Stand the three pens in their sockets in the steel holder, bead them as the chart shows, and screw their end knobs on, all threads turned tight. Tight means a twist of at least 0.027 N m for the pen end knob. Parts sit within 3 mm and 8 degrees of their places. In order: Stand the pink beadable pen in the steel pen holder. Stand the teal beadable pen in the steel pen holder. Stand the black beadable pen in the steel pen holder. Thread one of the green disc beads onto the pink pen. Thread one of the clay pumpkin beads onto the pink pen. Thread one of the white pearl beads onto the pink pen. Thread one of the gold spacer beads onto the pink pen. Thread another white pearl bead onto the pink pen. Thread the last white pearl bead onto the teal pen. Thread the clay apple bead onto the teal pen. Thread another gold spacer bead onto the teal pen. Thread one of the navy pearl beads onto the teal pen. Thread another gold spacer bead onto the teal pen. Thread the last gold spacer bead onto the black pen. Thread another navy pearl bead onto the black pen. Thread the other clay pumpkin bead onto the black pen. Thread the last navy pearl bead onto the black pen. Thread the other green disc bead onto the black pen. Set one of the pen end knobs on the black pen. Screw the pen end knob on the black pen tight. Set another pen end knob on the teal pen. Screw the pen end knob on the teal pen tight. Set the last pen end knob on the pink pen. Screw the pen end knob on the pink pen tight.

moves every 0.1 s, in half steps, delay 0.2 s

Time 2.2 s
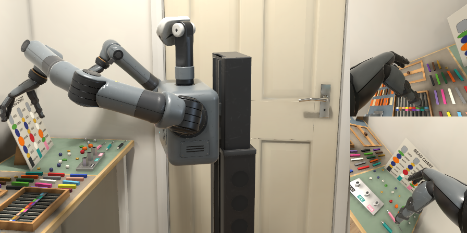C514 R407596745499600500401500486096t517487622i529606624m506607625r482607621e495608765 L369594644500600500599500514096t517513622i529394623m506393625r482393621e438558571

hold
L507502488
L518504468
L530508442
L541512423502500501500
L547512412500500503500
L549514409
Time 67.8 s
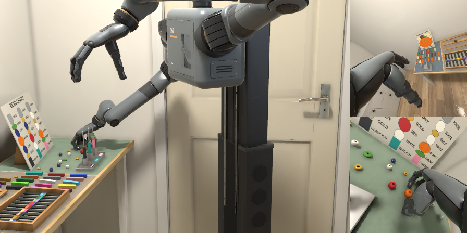C514 R394662762493600500402493517018t517523607i526570609m506544574r487540566e498570749 L452545540494600500593506537096t517513622i529394623m506393625r482393621e564496526

L499500502
hold
Ri499495500
hold
Rt500502500i499495500
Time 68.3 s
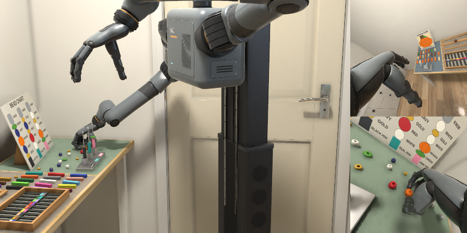C514 R394662762493600500402494517011t517527607i526564609m506544574r487540566e497570749 L452545540494600500593506537096t517513622i529394623m506393625r482393621e564496526

Rt500499500i500499499
Rt501502499i500498498m500500498r500500498
Rm500500497r500500497
Rt501504499i500496499
Rm500500497r500500497
Rm500500497r500500497
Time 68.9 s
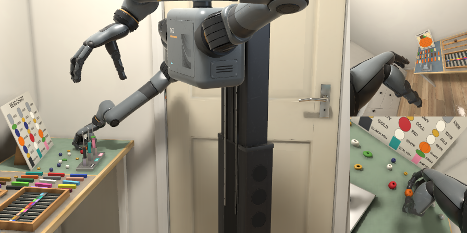C514 R394662762493600500402494517009t517527607i525562608m506544573r487541565e497570749 L452545540494600500593506537096t517513622i529394623m506393625r482393621e564496526

Rm500500497
R500494500m500500497r500500497
R500484500
R500466497500502500500m500500497r500501498
R504446495500506500500 L500500500
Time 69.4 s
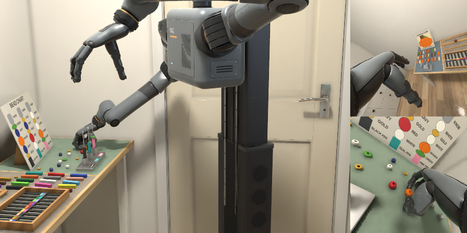C514 R394662762493600500402494517008t517529607i525562609m506544568r487541561e498570749 L452545540494600500593506537096t517513622i529394623m506393625r482393621e564496526

R509426489500512500500e533472519
R515412481500516500500
R518408474500518500500
R521412468500520500500
R524414460500520500500
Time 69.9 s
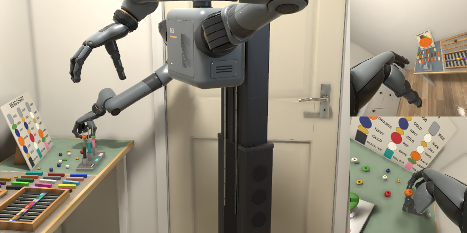C514 R396645759493600501404493525008t517529607i525562609m506544565r487541559e506564753 L452545540494600500593506537096t517513622i529394623m506393625r482393621e564496526

R527420453500520497500
R531432445500520497500e528494497
R536448439500518500500e526500493
R536468442500514500500
R529486451498508499500
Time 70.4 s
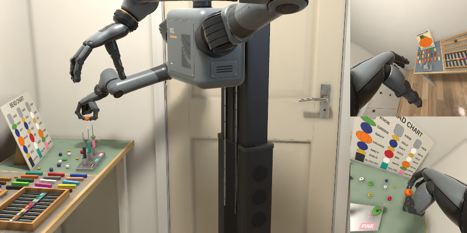C514 R403623747493600502410493543007t517529607i525562609m506544565r487541559e516561753 L452545540494600500593506537096t517513622i529394623m506393625r482393621e564496526

R519498467500504497500
hold
hold
R500502500t500502500m500501500r500501499
hold
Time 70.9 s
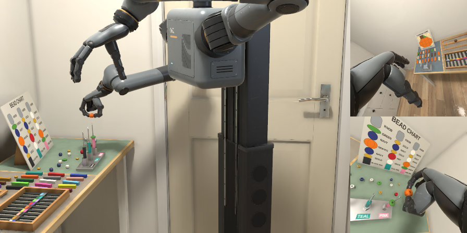C514 R410618737494600503414493550007t517529607i525562609m506544565r487541559e520563750 L452545540494600500593506537096t517513622i529394623m506393625r482393621e564496526

R501500498
hold
R500500497
R500500497
R501500498
